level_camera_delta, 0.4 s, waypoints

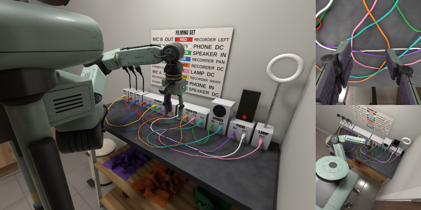R 79 271 611, 9 99 11, 79 0 -62, 50. Base. Camera 1252, 1 37 93, 100 -3 0

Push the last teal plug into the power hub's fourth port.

done
